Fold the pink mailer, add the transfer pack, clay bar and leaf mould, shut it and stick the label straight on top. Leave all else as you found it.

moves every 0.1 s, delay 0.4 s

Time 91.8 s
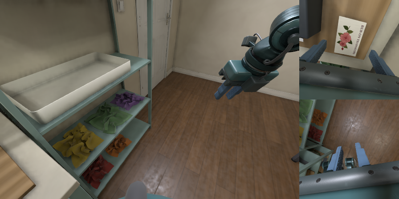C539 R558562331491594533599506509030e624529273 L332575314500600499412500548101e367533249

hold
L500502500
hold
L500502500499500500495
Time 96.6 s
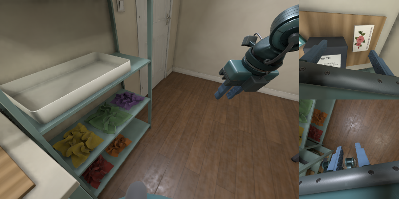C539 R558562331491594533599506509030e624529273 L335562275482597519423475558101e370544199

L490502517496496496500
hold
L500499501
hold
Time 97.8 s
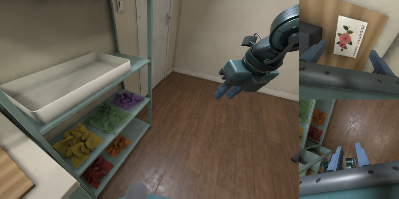C539 R558562331491594533599506509030e624529273 L321577293500600499411500546101e364539234

hold
hold
L500502500
L500501500500500499495
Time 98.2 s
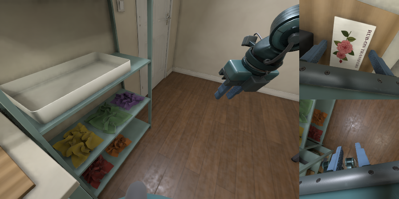C539 R558562331491594533599506509030e624529273 L321590292499600499412500547101e364540231

L500500500
L500499500500500500477
hold
L500499500
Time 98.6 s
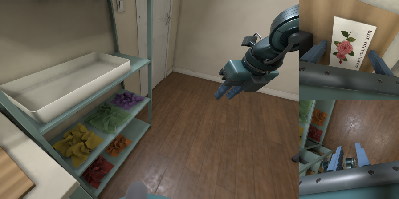C539 R558562331491594533599506509030e624529273 L321590292500600500412500547101e364540231

hold
L500495501
L500484501500500500492
L501470500
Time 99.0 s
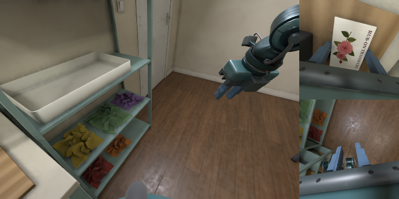C539 R558562331491594533599506509030e624529273 L321590292500600500412500547080e364540230

L500457500
L501449500501500501500
L504450497504501503500
L509458490506503506500
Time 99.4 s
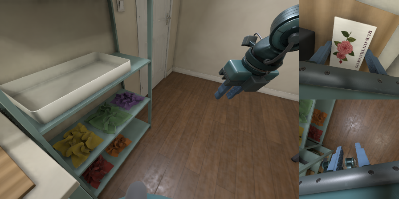C539 R558562331491594533599506509030e624529273 L321585293500600500412500547079e364540231

L517472477506506507500
Re500499500 L526484467504509507500e504506449
L531491462502511507500e507509447
L534495463501512507500e510507450
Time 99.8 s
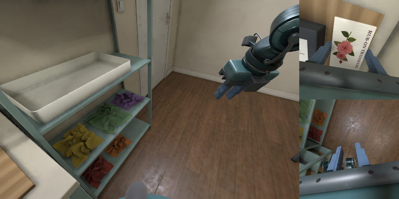C539 R558562331491594533599506509030e624529273 L323565291497600504412495548079e364538233

Re500500500 L536497469500512506500e514498452
L539497478501513505500e516489458
L543499492502515505500e515485466
L546500505504518504500e514482472
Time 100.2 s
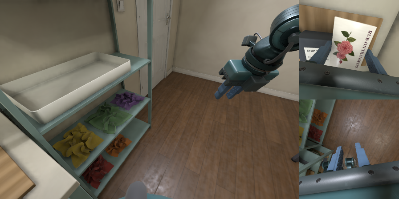C539 R558561331491594533599506509030e624529273 L333558278485598511421482558079e365540214

L549502517506519502500e508488486
L551503523506520501500
L552504526506521501500
L552504527506521501500
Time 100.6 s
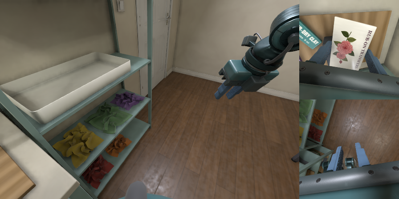C539 R558562331491594533599506509030e624529273 L350557271479596517436473572079e371537196

L553503526506520501500
L547503523505518501500
L528502514503511500500
hold
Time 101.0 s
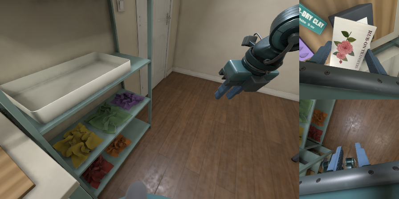C539 R558562331491594533599506509030e624529273 L371558280482594530460465585079e373535193

hold
hold
B499500502
B495502509
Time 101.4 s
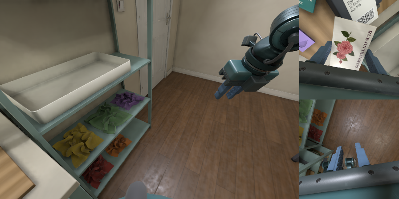C539 R558562331491594533599506509030e624529273 L386559287488592538478460589079e370535199

B488504522
L499500499501500500500 B480506536
B473508549
L500499499 B468510560
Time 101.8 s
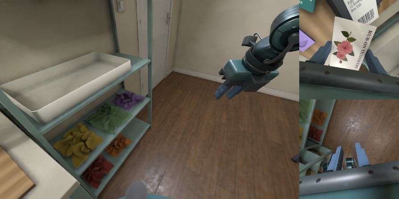C539 R558562331491594533599506509030e624529273 L386559287488592538478460589079e370535199

B463511569
B460511574
B458511577
B459511578
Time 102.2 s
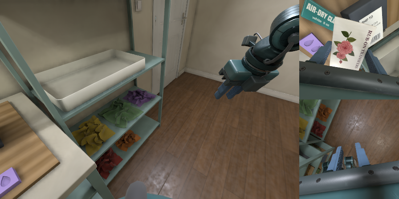C539 R558562331491594533599506509030e626529272 L386559287488591539478459589079e370535203

B460511575
B463510569
B467509561
B473508551
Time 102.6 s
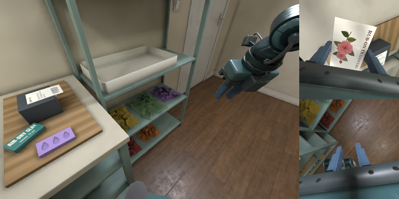C539 R558562331491594533599506509030e626529272 L386559287488591539478459588079e370535205

B480506539
B487504525
B494502511
B499502503
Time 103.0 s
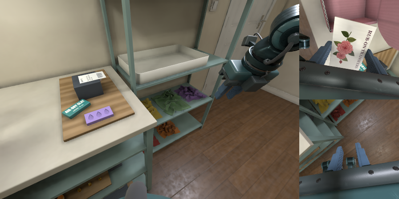C539 R558561331491594533599506509030e625529272 L386559287488591539478459588079e370535203

B501504502
B501508505
B500512507
B500516509
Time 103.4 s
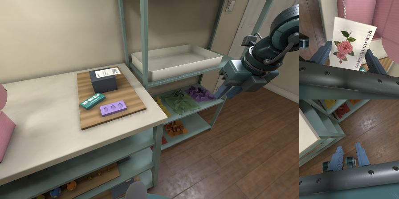C539 R558561331491594533599506509030e624529273 L386559287488591539478459588079e370535199

B500519511
B500522513
B500524515
B500527517
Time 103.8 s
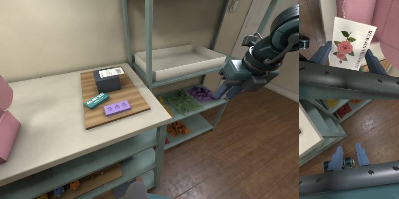C539 R558562331491594533599506509030e625529273 L386559287488591539478459589079e371535199

B500530518
B500533520
B500534521
B500536522
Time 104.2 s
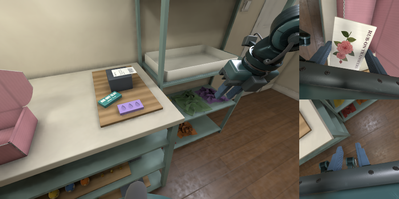C539 R558562331491594533599506509030e626529272 L386559287488591539478459589079e371535200

B500537522
B499539523
B499540524
B500540525
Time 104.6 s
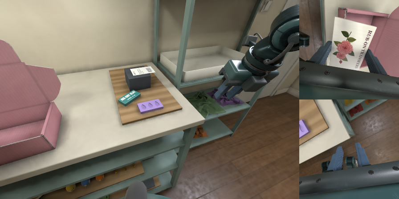C539 R558562331491594533599506509030e626529272 L386559287488591539478459589079e372535200

B500540525
B500541525
B500540524
B500539524
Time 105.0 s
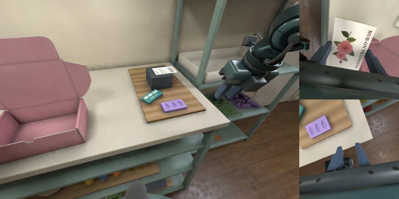C539 R558562331491594533599506509030e627529272 L386559287488591539478459588079e372535200

B500538523
B500537522
B500536521
B500534521
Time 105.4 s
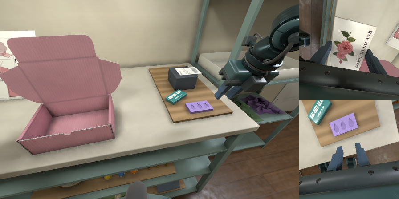C539 R558561331491594533599506509030e627529272 L386559287488591539478459588079e372535200

B500531519
B500529518
B500526516
B500524514
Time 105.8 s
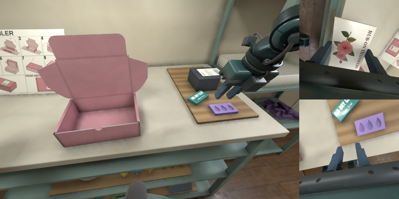C539 R558562331491594533599506509030e626529272 L386559287488591539478459589079e372535200

B500520512
B500517511
B500514509
B500511506
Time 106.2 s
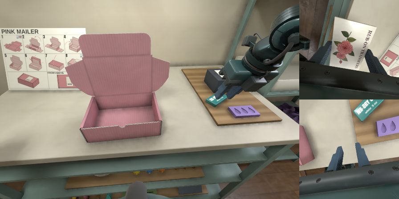C539 R558562331491594533599506509030e626529273 L386559287488591539478459589079e372535199

B501507504
hold
hold
hold
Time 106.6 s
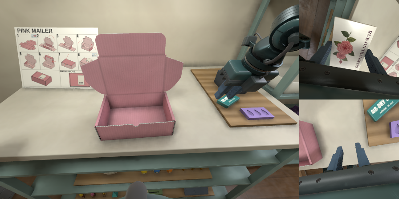C539 R558562331491594533599506509030e625529273 L386559287488591539478459589079e371535199

hold
hold
L519501512496502499500
L538503524493503499500
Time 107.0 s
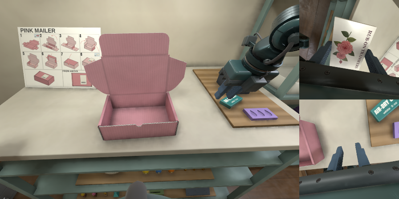C539 R558562331491594533599506509030e624529273 L386559287488591539478459589079e370535199

L547505530491504498500
L547504529491504498500
L547503529492504497500
L548503530493504497500e509510579
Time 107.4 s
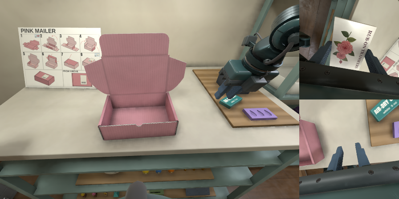C539 R558561331491594533599506509030e624529274 L391559290490593536479462590079e369535203

L548504529494505494500e515507567
L548504529495505492500e517501555
L547504529495505492500e519497549
Re500501500 L546503528494505493500e522491546
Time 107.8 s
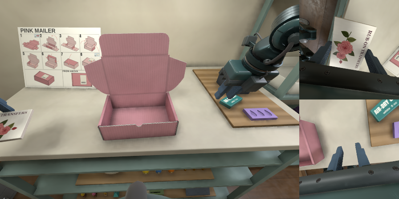C539 R558562331491594533599506509030e624529273 L411561302494597524483475595079e364540237

L547503527494504494500e526493544
L548503525495503495500e530489542
L550504522496502497500e530488538
L550503519496502499500e535491538
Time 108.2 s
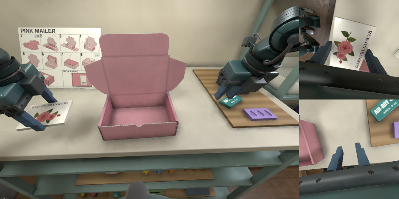C539 R558562331491594533599506509030e624529273 L431563314505599516488485598079e372541263

L552503516497501501500e539493537
L553505514498501502500
L554504513499500503500
L553504512498500503500e547485526
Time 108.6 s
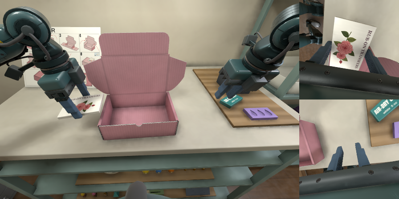C539 R558561331491594533599506509030e624529273 L451564324511599507491494599079e384537280

L554504512498500504500e552482523
L553504512499500504500e554486519
L551507512499500504500
L544511511500500503500
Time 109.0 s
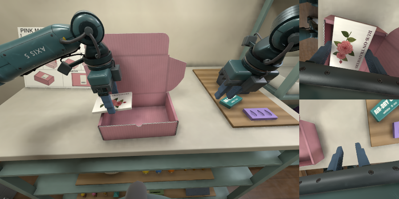C539 R558562331491594533599506509030e624529273 L474566330508600503492498600079e402534295

L529523507500500502500
L512536503
L502544501
L500544500
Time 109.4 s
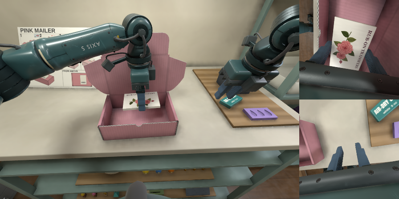C539 R558561331491594533599506509030e624529273 L496568334501600500492500600079e425528304

L500535499
L499524500500500500516
L499512500
hold
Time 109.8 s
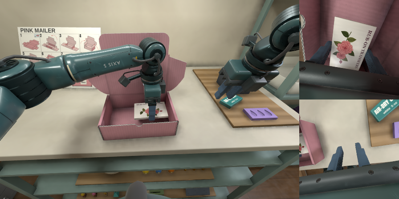C539 R558561331491594533599506509030e624529273 L501584336500600500492500600079e432534306

hold
L500500499
L500488499
L500471499
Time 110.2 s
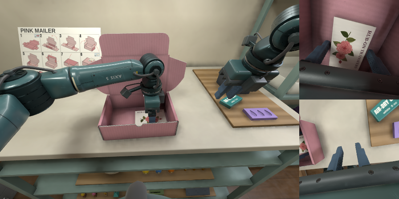C539 R558561331491594533599506509030e624529273 L501592336500600500492500600094e432540306

L500456500
L498452500500501500497
L488459498501506499497
L476469496503511499497
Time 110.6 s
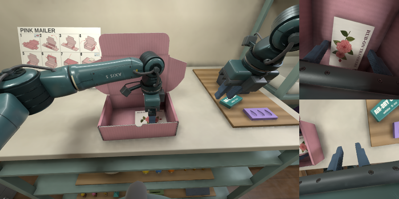C539 R558562331491594533599506509030e624529273 L501588336500600500492500600095e432539306

L463480493504516498500
R502501502499502500508 L455487491505520497497
R513504511496512501500 L451490491505522497500
R524507521493522502511 L451490491505522497497
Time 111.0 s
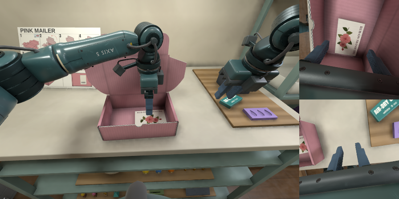C539 R558561331491594533599506509030e624529273 L498571335501600501498499600090e430530305

R530509526491528503500 L452490490505522497500
R531510526490529502510 L452491490505522497497
R530509526490529502500 L453491490505521498500
R531509526491529502509 L453490490505521498497
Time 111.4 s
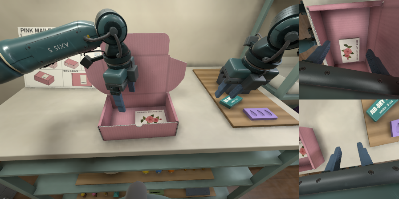C539 R562562334494595530600507498043e624529274 L479565332506599508526490596084e411529300

R531509526491529502500e491496513 L452490490505522497500
R530508526491529502509 L452490490505522497497
R529508526491528502500 L452490490505522497500
R527508525491527502500 L455491490505521498500
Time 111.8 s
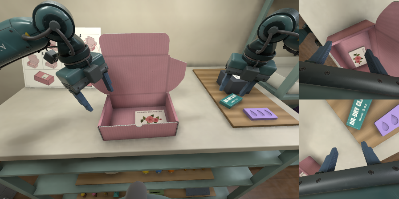C539 R574566345500599517589508456061e621530278 L459561328514598514554481582078e391532287

R517505516495517502500 L472494494503514499500
R506502506 L490498498
hold
hold
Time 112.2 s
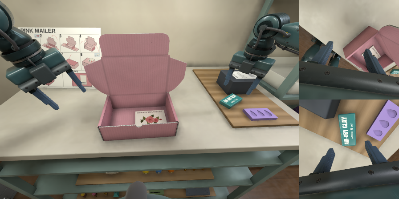C539 R587570356501600503564502423074e617529285 L439557323523596516575472560075e377535271

R500499500500500499500 L500500500
hold
R500500500500500500500
L500500501
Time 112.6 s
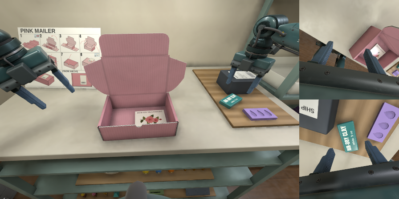C539 R590571359500600500555500417074e614529288 L434556322525596516580471553075e373536265

hold
hold
hold
R500516501
R500532501
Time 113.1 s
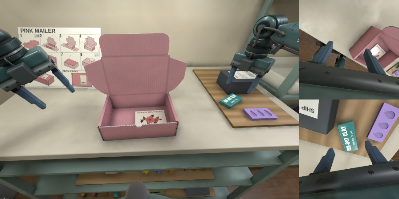C539 R590571359500600500555500417074e614529288 L434556322525596516580471553075e373536266

R501539500 L501500500
R500534500
R500526500
R500518500
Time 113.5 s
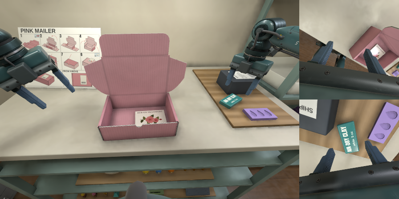C539 R590575359500600500555500417074e614530288 L434556323525596516580471553075e373536266

R500509500
R500503500
hold
R500500500500500500470
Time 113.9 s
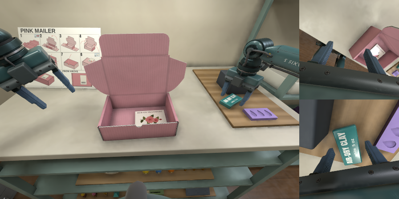C539 R590588359500600500555500417074e615535288 L434556323525596515580471553075e373536266

hold
hold
hold
hold
hold
